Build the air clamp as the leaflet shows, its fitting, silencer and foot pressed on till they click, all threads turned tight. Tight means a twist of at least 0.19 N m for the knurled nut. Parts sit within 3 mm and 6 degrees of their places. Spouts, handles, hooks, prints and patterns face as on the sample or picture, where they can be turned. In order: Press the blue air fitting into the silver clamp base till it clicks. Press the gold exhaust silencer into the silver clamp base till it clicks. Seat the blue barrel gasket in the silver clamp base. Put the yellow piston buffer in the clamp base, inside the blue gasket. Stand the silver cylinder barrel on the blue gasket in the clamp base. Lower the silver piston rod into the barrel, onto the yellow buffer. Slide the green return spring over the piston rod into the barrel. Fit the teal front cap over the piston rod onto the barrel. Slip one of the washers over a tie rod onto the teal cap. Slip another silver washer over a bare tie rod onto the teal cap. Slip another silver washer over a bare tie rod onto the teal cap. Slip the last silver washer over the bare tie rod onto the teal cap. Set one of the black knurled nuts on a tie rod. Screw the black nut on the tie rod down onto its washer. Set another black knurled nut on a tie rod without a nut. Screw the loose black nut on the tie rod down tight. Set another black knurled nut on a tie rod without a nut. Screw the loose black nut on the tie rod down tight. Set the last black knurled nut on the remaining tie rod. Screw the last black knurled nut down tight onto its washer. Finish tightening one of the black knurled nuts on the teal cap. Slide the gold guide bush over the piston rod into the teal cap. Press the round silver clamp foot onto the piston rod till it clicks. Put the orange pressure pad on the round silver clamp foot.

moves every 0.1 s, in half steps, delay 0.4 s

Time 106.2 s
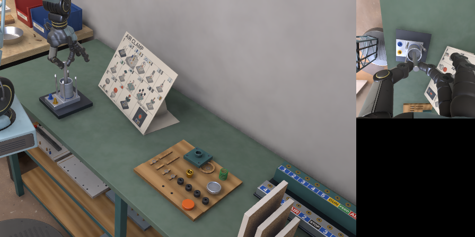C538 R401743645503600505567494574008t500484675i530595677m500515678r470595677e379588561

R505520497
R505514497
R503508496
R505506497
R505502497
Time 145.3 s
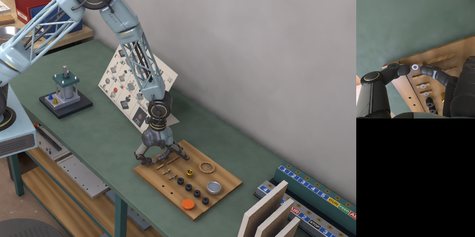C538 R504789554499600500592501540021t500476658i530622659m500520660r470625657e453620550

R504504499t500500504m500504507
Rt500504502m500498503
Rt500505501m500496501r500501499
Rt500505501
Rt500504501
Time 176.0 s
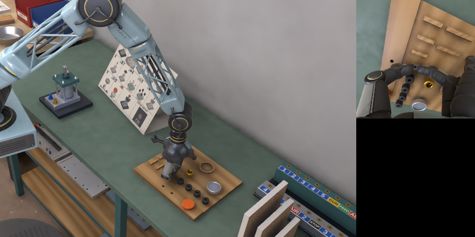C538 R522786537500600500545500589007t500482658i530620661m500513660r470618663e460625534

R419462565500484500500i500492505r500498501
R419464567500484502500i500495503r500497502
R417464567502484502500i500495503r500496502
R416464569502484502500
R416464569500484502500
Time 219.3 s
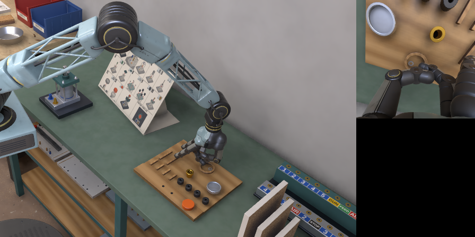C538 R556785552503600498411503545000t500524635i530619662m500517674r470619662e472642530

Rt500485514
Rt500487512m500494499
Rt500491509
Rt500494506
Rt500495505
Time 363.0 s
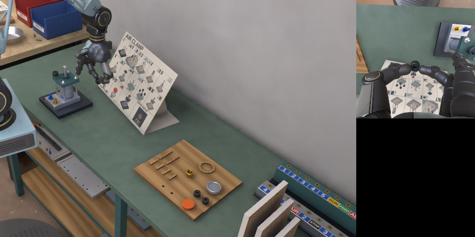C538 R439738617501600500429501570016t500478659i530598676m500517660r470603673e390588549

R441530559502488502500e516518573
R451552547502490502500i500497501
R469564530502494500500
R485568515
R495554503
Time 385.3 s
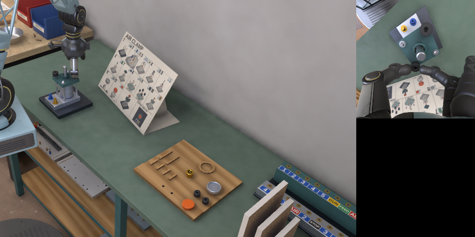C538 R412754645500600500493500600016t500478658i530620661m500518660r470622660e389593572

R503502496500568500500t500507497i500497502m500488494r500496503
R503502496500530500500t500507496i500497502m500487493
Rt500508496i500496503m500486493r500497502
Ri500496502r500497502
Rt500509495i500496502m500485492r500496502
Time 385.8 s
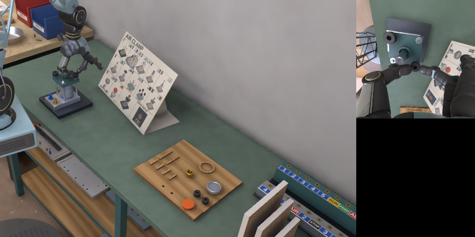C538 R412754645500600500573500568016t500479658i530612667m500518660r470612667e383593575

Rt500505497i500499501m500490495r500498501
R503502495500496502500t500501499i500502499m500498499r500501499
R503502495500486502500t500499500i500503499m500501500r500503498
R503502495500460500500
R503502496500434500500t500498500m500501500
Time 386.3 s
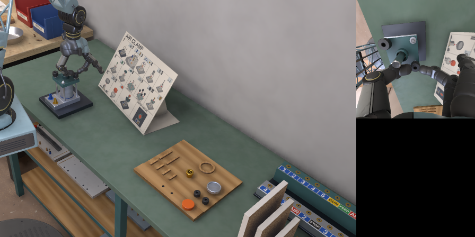C538 R412754645500600500582500557016t500479658i530606670m500518660r470607670e382593575

R502502498502412500500t500498500m500501500
R502504498502402500500t500498500m500502500
R502502498500400500500
R503502496500400500500i500505496r500506496e514512523
R502502498500400502500i500506495r500507496
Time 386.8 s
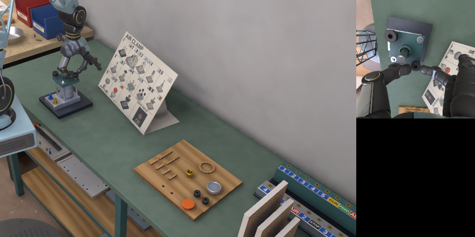C538 R412754644500600500559500581019t500478658i530610669m500520661r470609669e384593574

R502502498500398502500i500510493r500510493
R504500499500398500500i500509493m500500499r500508493
R505502497502400500500i500508494r500507494
R503502496502410500500i500505496
R503502496500444502500i500503497r500504497
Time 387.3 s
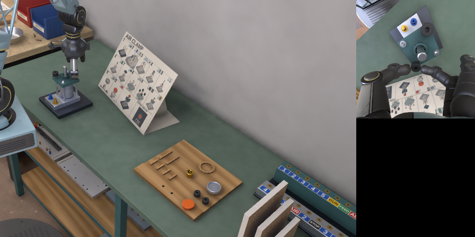C538 R412754644500600500475500597022t500476658i530614666m500522661r470615665e390593572

R502500498500478502500
Ri500501499
Ri500505496
Ri500504496
R503502496500502500500t500504500m500497500
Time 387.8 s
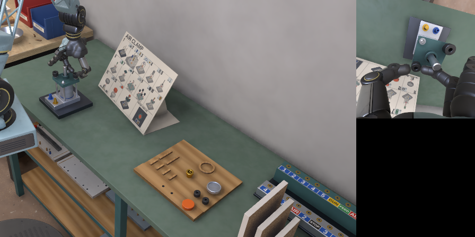C538 R412754644500600500418500557022t500476658i530623659m500522660r470624657e396594569

R503502496500504500500t500505500m500495500
R502502498500522500500
R502502498500546500500t500499500m500499500
R502502498500572500500t500503498i500497503m500492496r500497502
R504502499500590500500t500509494i500494505m500484491r500494505
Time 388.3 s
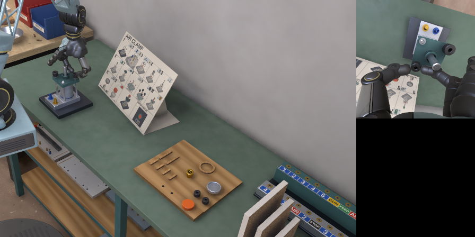C538 R412754644500600500418500558019t500478658i530624657m500521660r470625657e396594569

R505502497500598500500i500493506r500493506
R505502497500600500500t500511494i500492506m500482491r500492506
R505502497500602502500i500492506m500481490r500492506
R505502497500602502500t500512494i500492506r500492506
R505502497500602500500i500492505m500480489r500492505
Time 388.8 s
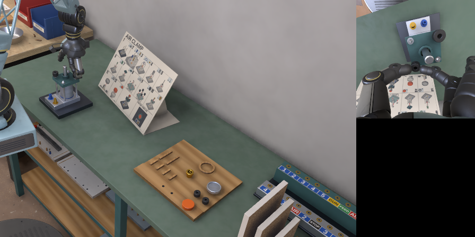C538 R412754644500600500460500592017t500479658i530621660m500519660r470621660e392593571

R505502497500600500500t500513493i500492505m500479489r500492505e459512542
R505502497500600500500i500492505m500479488r500493504
R505502497500582500500t500513492i500492505m500478487r500492504
R505502495500546500500t500514492i500492504m500477487r500493504
Rm500477486r500493503
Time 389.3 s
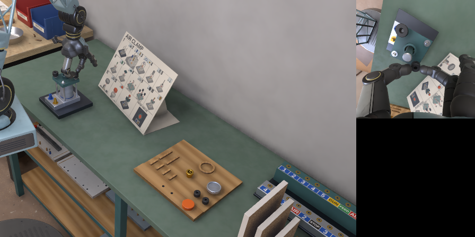C538 R412754644500600500547500588017t500479658i530609669m500519660r470609669e386593573

Ri500495502r500495503
hold
Rt500512493i500498501m500481489r500498501
R503502495500496500500t500505498i500501500m500492497r500500499
R503502495500492500500t500499500m500500501r500501499
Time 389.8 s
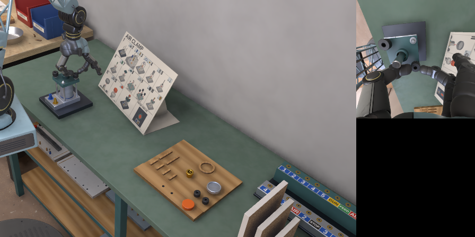C538 R412754645500600500582500557017t500479658i530598675m500519660r470598675e382593575

R503504495500470500500m500501500r500502499
R503504496500444500500t500498500
R503504496500420502500m500502500
R502502498500406502500t500498500m500502500
R502502498500400500500t500498500m500502500
R502502498502398500500
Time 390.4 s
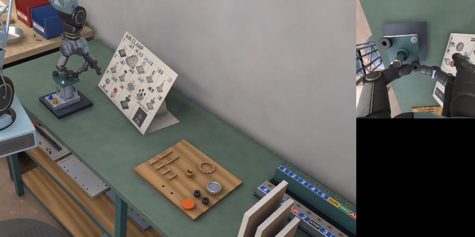C538 R412754644500600500577500563017t500479658i530598675m500519661r470597675e382593575

R502502498502398500500i500510494r500510495
R505502497500400500500i500517490m500499500r500516490
R505502497500400500500i500518489r500516490
R502500498500400502500i500515489r500515489
R502500498500400502500i500511491r500513491
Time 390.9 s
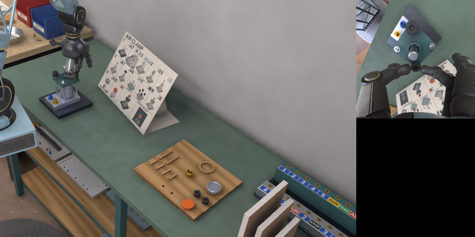C538 R412754644500600500508500600022t500477658i530598675m500522660r470598675e388593573

R502502498500428500500r500508494
R502502498502466500500i500505496r500505496
hold
hold
Rr500501499
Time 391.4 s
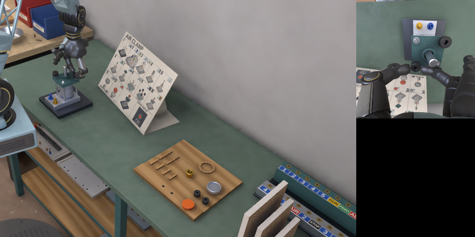C538 R412754644500600500428500569022t500476658i530619661m500521660r470619661e395594570

Rt500503500m500497500
R503502496500502500500t500505500m500495500
R503502496500512500500
R503502496500536500500t500500499m500498499
R505502497500562502500t500501498i500497502m500495497r500497502
R504502499500584502500i500495504r500495504
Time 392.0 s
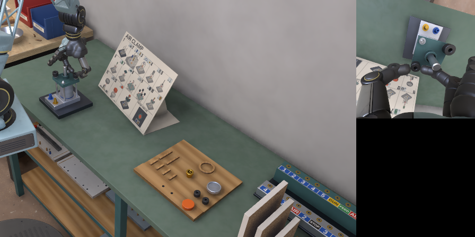C538 R412754644500600500418500557021t500476658i530625657m500521660r470624657e396594569

R504502499500596500500t500503499i500495505m500494498r500495504
R505502497498602500500i500496504m500493497
R505502497500602500500i500495504r500496503
R505502497500602502500t500504498i500498502m500492496r500496503e462510543
R503502496500602500500m500491496r500496503
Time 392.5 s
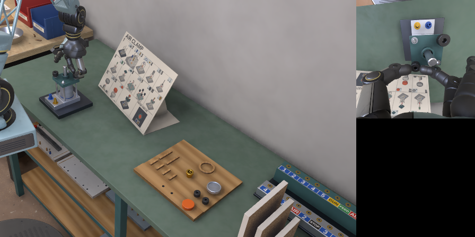C538 R412754644500600500446500584017t500479657i530622659m500519660r470622659e393594570

R503502496500600500500t500505498i500498501m500490496r500496503
R503502496500600500500t500505497i500499501r500496503
R503502496500594500500i500499501m500489495r500496503
R503502496500562500500t500506496i500497502m500488494r500496503
Rt500507496i500499501r500496503
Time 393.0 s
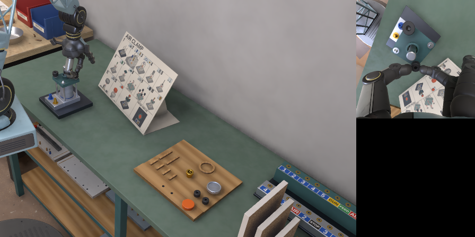C538 R412754644500600500532500595017t500479658i530618663m500519660r470616663e386593574

Rm500487493
Rt500508496i500498501m500486493r500497502
Ri500499501m500485493r500497502
Rt500504498m500492497r500499501
R503502496500496502500t500500499i500502498m500499500r500501499
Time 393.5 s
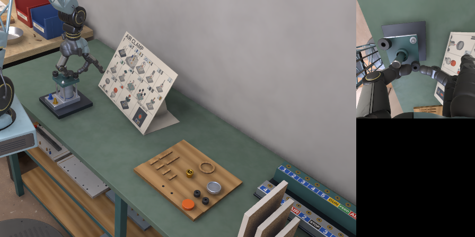C538 R412754644500600500582500557016t500479658i530614666m500519660r470611668e382593575

R503502496500480502500t500499500i500501499m500501500
R503502496500454500500
R503502496500430500500t500498500m500502500
R502502498500412500500t500498500m500502500
R502502498500402500500t500498500
R502502498502398500500i500501500m500501500r500501499
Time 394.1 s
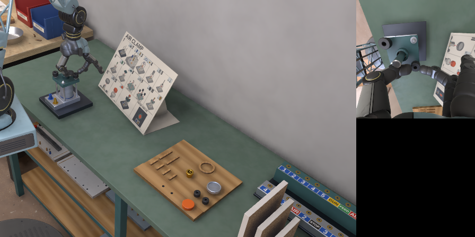C538 R412754644499600500579500561017t500479658i530614665m500519661r470608669e382593575

R503502496500398502500i500505496r500508495
R505502497500400502500i500506495r500510493
R504502499500400500500r500511492
R502502498502400500500r500508494
R502502498502400500500i500505496
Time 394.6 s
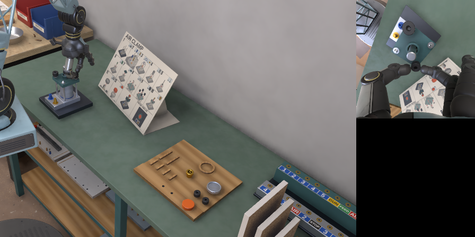C538 R412754644500600500515500599021t500477658i530616664m500521661r470609668e387593573

R505502497500414502500i500505496r500503498
R505502497500450502500r500501499
Ri500502498
Ri500502498m500499499r500502498
hold
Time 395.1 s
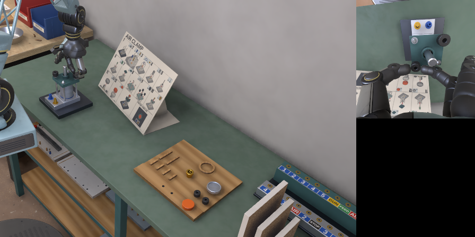C538 R412754644500600500433500574022t500477658i530620661m500522661r470623658e394594570

R502500498t500501500m500498499r500502498
R502500498500502500500t500504500m500495500
R502500498500506500500t500505500
R503502496500526500500m500501500
R503502496500552500500t500501499i500502498m500496498r500502498
R503504496500576500500t500506496i500499501m500486493r500499501
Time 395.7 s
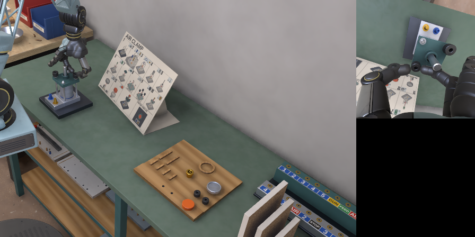C538 R412754644500600500418500557021t500477658i530622659m500521660r470623659e396594569

R502502498500592500500t500511493i500495504m500478488r500496504
R504502499500600500500t500513492i500492506m500477486r500492506e464508544
R505502497500602500500t500514492i500491507m500476486r500491507
R505502497500600500500i500492506r500492506
R505502497500600502500i500492505r500492505
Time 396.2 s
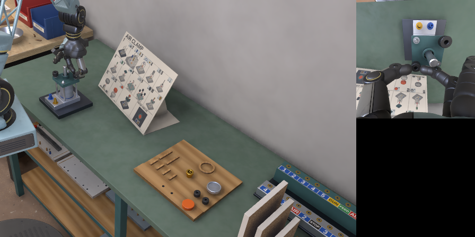C538 R412754644500600500441500581017t500479658i530622660m500520660r470621660e394594570

R505502497500602502500i500493504r500496503
R505502497500602500500i500494503r500496502
R505502497500600500500i500493504r500496503
R505502497500576500500i500492504r500498501
R505502497500538500500r500498501
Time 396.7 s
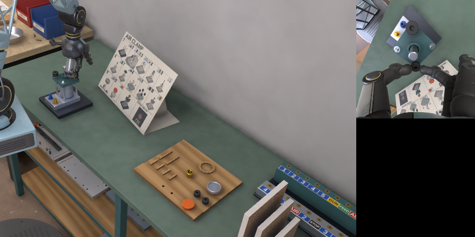C538 R412754644500600500525500597017t500479658i530610669m500519660r470610669e387593573

Ri500495502r500502499
Ri500496502m500477486
hold
Rt500510494m500483491r500503498
R503502496500496500500t500503499i500501499m500495498r500498501
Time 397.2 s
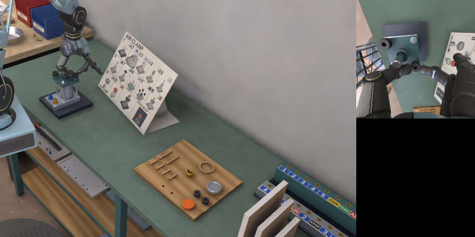C538 R412754645499600500582500557016t500479658i530599674m500519660r470603673e382593575

R503502496500488500500t500499500i500502499m500501500r500497502
R503502496500464500500
R503504496500438500500t500498500
R503502496502416500500t500498500m500502500
R502502498502404502500t500497500i500503498m500502500r500503498
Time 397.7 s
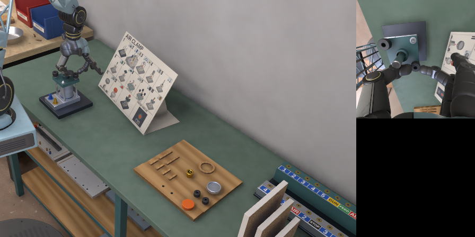C538 R412754645500600500582500557016t500479658i530595676m500519660r470604673e382593575

R502502498500400502500t500498500m500502500
R502502498500400500500t500499500i500515492m500501500r500512492e514512523
R502502498500400500500i500516490r500510493
R503502496500398500500i500516489m500499500r500516488
R505502497500398500500i500513490r500509493
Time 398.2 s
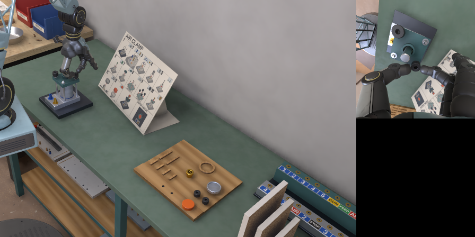C538 R412754644500600500539500592020t500477658i530598675m500521660r470602674e386593573

R505502497502400502500i500510492r500511491
R502500498502404502500i500507495r500508493
R502502498500436500500
R502502498500472500500
hold
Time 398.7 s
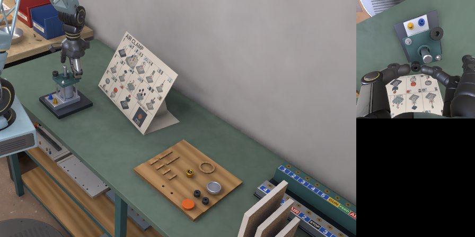C538 R412754644500600500452500588022t500476658i530617663m500521660r470616664e392594571

hold
hold
R503500496500504500500t500503500m500497500
R503500496500510500500t500505500m500495500
R502502498500532500500t500505500
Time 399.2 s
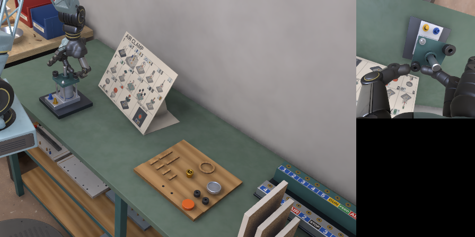C538 R412754644500600500417500557022t500476658i530624657m500521660r470624657e396594569

R502502498500556502500t500500499m500498499
R502502498500580502500t500501498i500498501m500495497r500497503
R502502498500594500500t500503498i500497503m500493497r500495504
R505502497500600500500i500496504m500493497r500494505
R505502497500602500500t500504498i500493506m500492496r500493506
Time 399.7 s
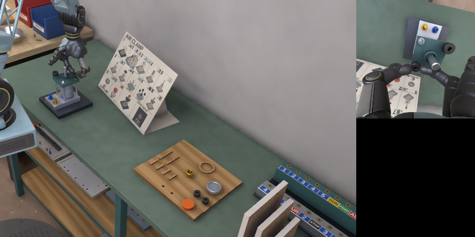C538 R412754644500600500424500565017t500479658i530624657m500519661r470624657e395594570

R505502497500602500500t500505498i500496503m500491496r500494504e462510543
R505502497500600500500r500494504
R503502496500600500500t500506497i500502498m500490495r500496503
R503502495500602500500i500503498m500489495r500497502
R503502495500598500500
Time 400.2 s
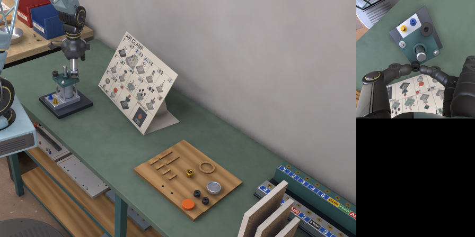C538 R412754644500600500493500600017t500479658i530620662m500519660r470619662e390593572

R503502495500568502500t500507497i500503498m500487494r500497502
R503502495500530502500
Rt500508496i500499500m500486493r500497502
Rm500485492r500497502
Rt500509495i500498501m500484491r500496502
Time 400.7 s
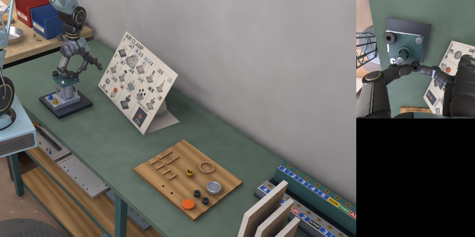C538 R412754645500600500573500568017t500479658i530614666m500519661r470611667e383593575

Rt500505497m500490495r500499501
R503502495500496500500t500501499i500501500m500498499r500501499
R503502495500484500500t500499500m500501500r500503498
R503502495500460500500r500502499
R503502496500434500500t500498500m500501500
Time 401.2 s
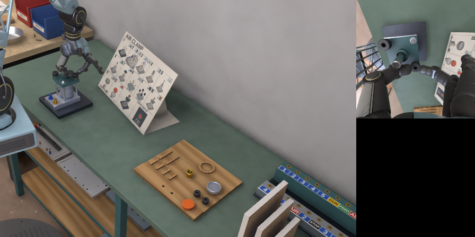C538 R412754645499600500582500557017t500479658i530614666m500519661r470607670e382593575

R502502498500414500500t500498500m500502500
R502502498500402500500t500498500m500502500
R502502498500398502500m500502500
R502502498500400502500i500503497m500501500r500505496
R504502499502400500500i500505495r500510493
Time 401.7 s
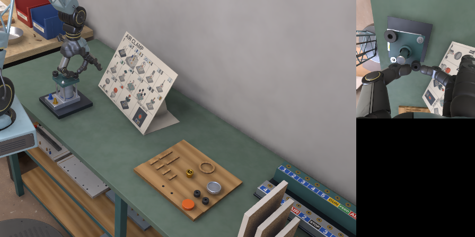C538 R412754644500600500559500580019t500478658i530615665m500520661r470610668e384593575

R502502498502400500500i500508493m500499499r500512491
R503502496500398500500i500511491r500509493e516512522
R503502496500398502500i500510492r500505495
R502502498500408502500i500508493r500503497
R504502499500444500500i500503497r500502498
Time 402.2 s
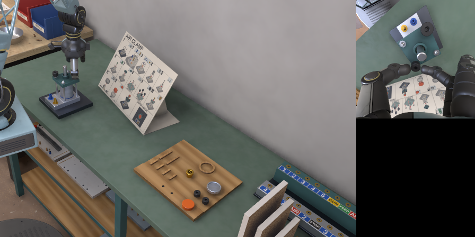C538 R412754644500600500475500597022t500477658i530614666m500522661r470617664e390593572

R502502498502480500500
R500500498r500501499
hold
hold
Rt500504500m500496500
